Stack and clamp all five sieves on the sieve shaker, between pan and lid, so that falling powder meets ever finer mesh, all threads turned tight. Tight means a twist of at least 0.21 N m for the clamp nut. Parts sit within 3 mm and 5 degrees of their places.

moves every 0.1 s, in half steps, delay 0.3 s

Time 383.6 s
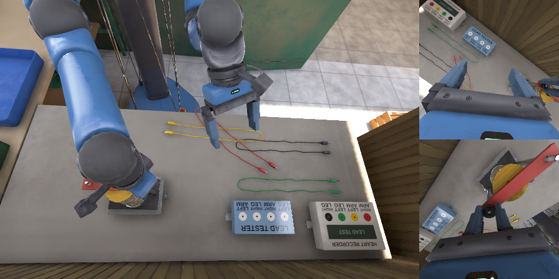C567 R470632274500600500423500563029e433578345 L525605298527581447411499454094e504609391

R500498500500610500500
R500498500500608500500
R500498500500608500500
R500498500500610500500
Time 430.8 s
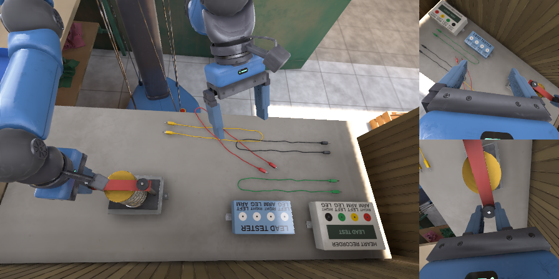C567 R437632275500600500485500401027e415583351 L525591298527581447411499454094e504595391

R497498500500562500500
R497500500500522500500
hold
hold
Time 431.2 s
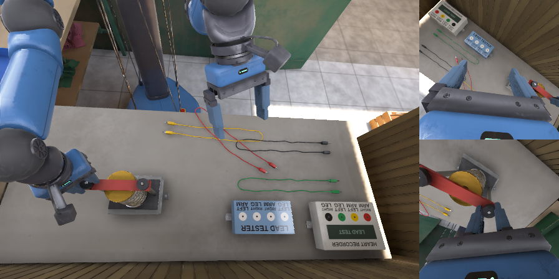C567 R437632275500600500418500443027e415583351 L525591298527581447411499454094e504595391

hold
hold
hold
hold
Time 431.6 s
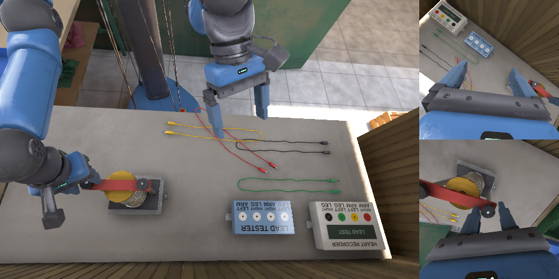C567 R437632274500600500413500451041e415583351 L525591298527581447411499454094e504595391

R499498501500454500500
R499498501500406500500
R500500500500392500500
R501500501500392500500
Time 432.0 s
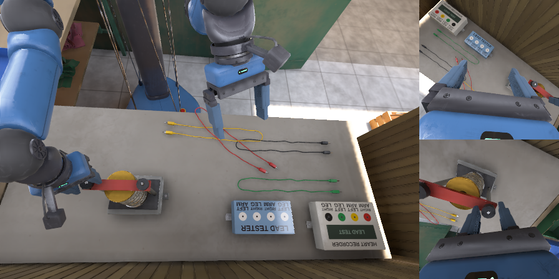C567 R437632274500600500415500447041e415583351 L525591298527581447411499454094e504595391

R501498501500390500500
R500500500500390500500
R500500500500390500500
R499498501500390500500
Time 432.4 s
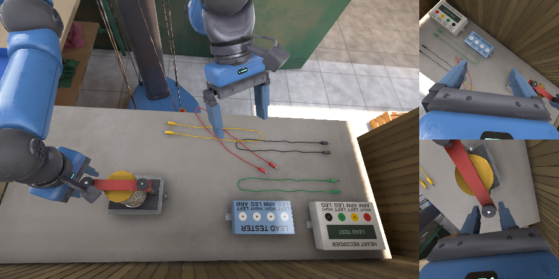C567 R437632275500600500481500402041e415583351 L525591298527581447411499454094e504595391

R499498501500390500500
R500500500500392500500
R500500500500392500500
R500498500500390500500
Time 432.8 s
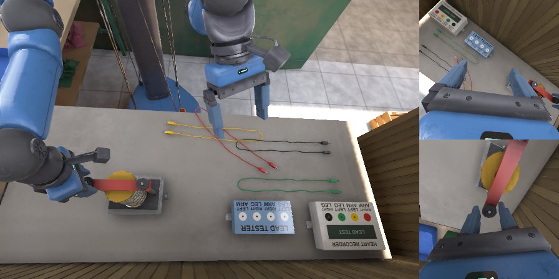C567 R437632275500600500561500420041e415584351 L525591298527581447411499454094e504595391

R500498500500390500500
R500500500500390500500
R499500501500392500500
R500500503500392500500
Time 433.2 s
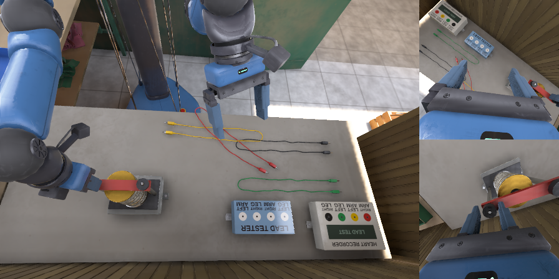C567 R437632274500600500600500492041e415584351 L525591298527581447411499454094e504595391

R501498501500390500500
R500498500500390500500
R500500500500390500500
R500500500500390500500
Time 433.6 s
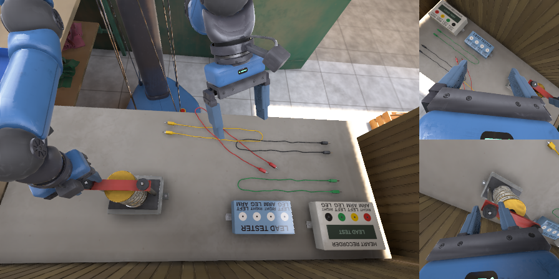C567 R437632275500600500573500568041e415584351 L525591298527581447411499454094e504595391

R500498500500392500500
R499498501499392501500
R499500501499390501500
R501500501500390500460
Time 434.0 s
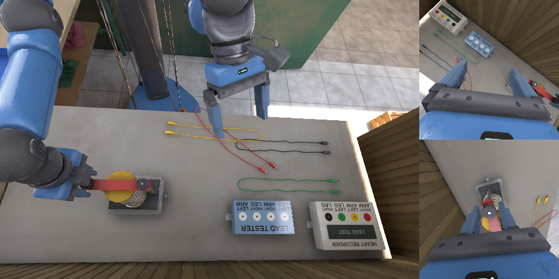C567 R437632274500600500498500600041e415583351 L525591298527581447411499454094e504595391

R500498500500390500500
R500500500500398500500
R499500501500438500500
R500498500500478500500
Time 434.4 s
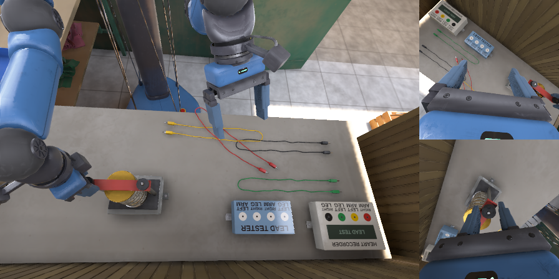C567 R437632275500600500424500565041e415584351 L525591298527581447411499454094e504595391

hold
hold
hold
hold
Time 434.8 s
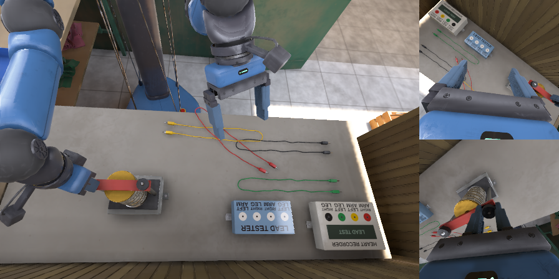C567 R437632274500600500405500532028e415584351 L525591298527581447411499454094e504595391

R499498501500548500500
R499498501500594500500
R499498501500608500500
R499498501500610500500
R499498501500610500500
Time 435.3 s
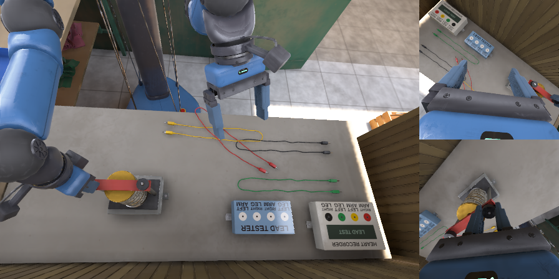C567 R437632274500600500416500554028e415584351 L525591298527581447411499454094e504595391

R499498501500608500500
R499498501500608500500
R499498501500610500500
R500498500500610500500
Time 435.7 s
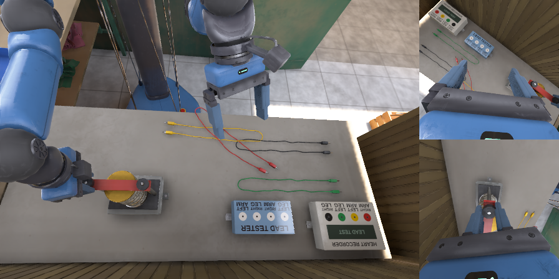C567 R437632275500600500484500599028e415584351 L525591298527581447411499454094e504595391

R500498500500610500500
R499498499500610500500
R499498499500610500500
R499498499500610500500
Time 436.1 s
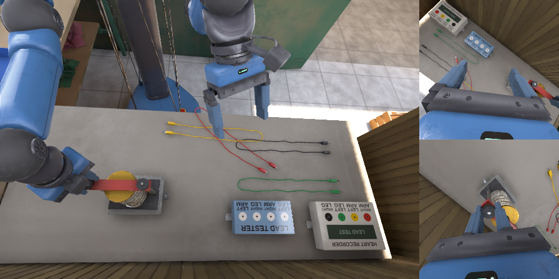C567 R437632275500600500562500578028e415584351 L525591298527581447411499454094e504595391

R499498499500610500500
R499498499499610501500
R499498499499610501500
R497498500500610500500
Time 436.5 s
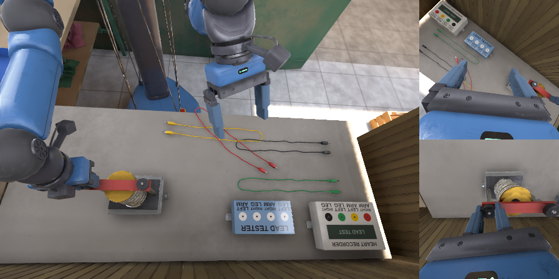C567 R437632275500600500600500506028e415583351 L525591298527581447411499454094e504595391

R496498499500610500500
R496498499500610500500
R496498499499610501500
R497498500499610501500
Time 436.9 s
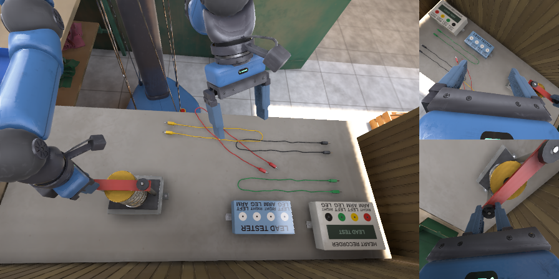C567 R438632275500600500571500430028e415583351 L525591298527581447411499454094e504595391

R497498500500608500500
R497496500500610500500
R496496502499610501500
R496496502499610501500
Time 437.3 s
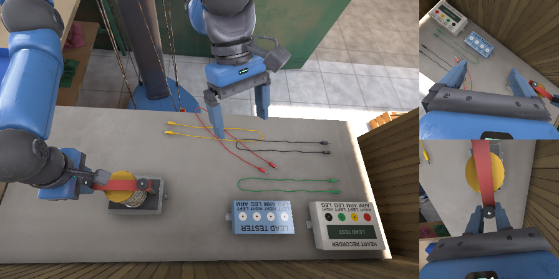C567 R438632275500600500496500400028e415583351 L525591298527581447411499454094e504595391

R496496502500602500513
R496498502500562500500
R496498502499522501500
hold
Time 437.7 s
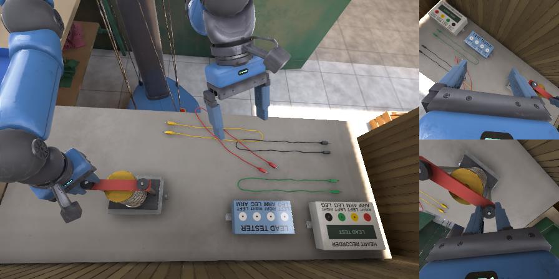C567 R437633274500600500423500436028e415584351 L525591298527581448411499454094e504595391

hold
hold
hold
hold
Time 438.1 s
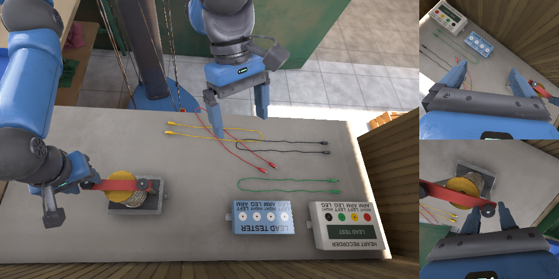C567 R437632275500600499413500452041e415584351 L525591298527581447411499454094e504595391

hold
hold
hold
R500500500500454500500
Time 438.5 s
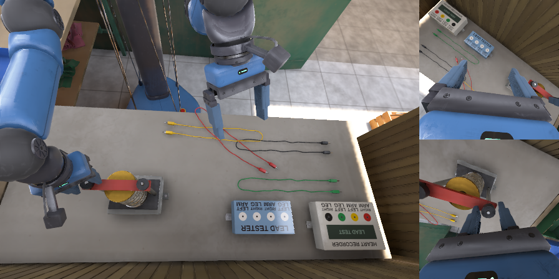C567 R437632274500600500413500451041e415584351 L525591298527581447411499454094e504595391

R500500500500408500500
R500500500500392500500
R500500500500390500500
R501498501500390500500
R499498501500390500500
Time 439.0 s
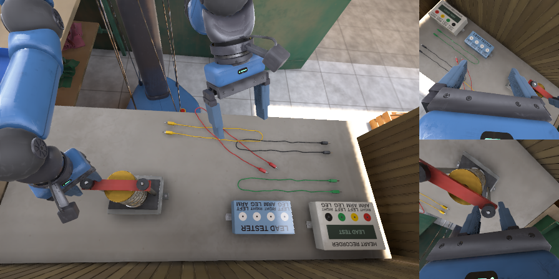C567 R437632274500600499434500424041e415584351 L525591298527581447411499454094e504595391

R499500501501390501500
R500500500501392501500
R501498501500392500500
R500498500500390500500
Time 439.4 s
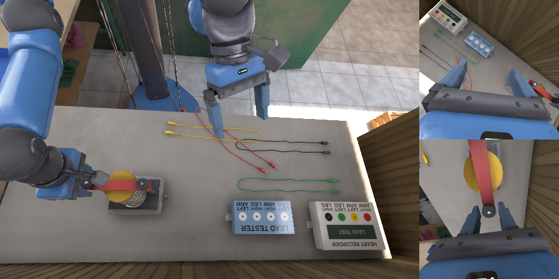C567 R437632275500600500513500401041e415584351 L525591298527581447411499454094e504595391

R499500501500390500500
R499500501500390500500
R499500501500390500500
R500498500500392500500
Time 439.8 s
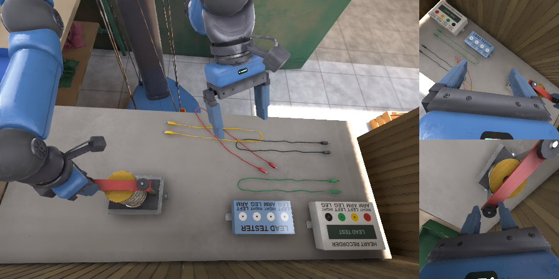C567 R437632274500600500582500443041e415584351 L525591298527581447411499454094e504595391

R500498500500392500500
R501500501500390500500
R500500500500390500500
R500498500500390500500
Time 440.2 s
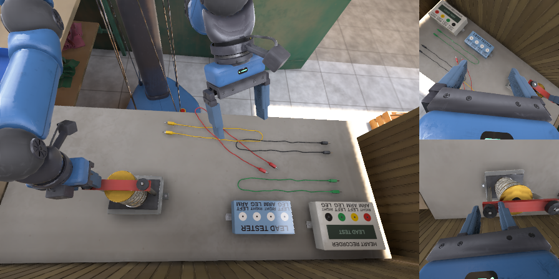C567 R437632275500600500597500523041e415584351 L525591298527581447411499454094e504595391

R500498500500392500500
R499500501499392501500
R499500501499390501500
R501500501500390500460
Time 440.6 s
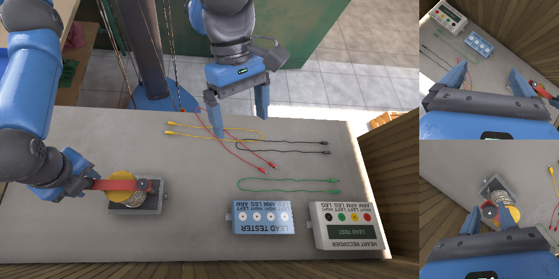C567 R437632274500600500548500588041e415584351 L525591298527581447411499454094e504595391

R501498501500390500500
R500498500500398500500
R500500500500438500500
R499500501500480500500
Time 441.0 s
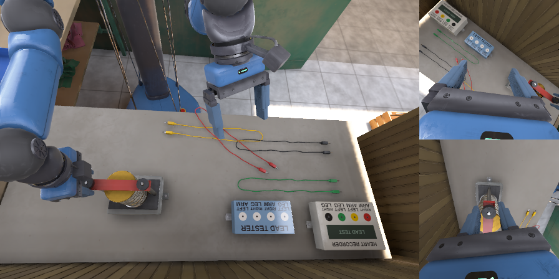C567 R437633275500600500467500594041e415584351 L525591298527581447411499454094e504595391

hold
R499500501500500500500
hold
hold
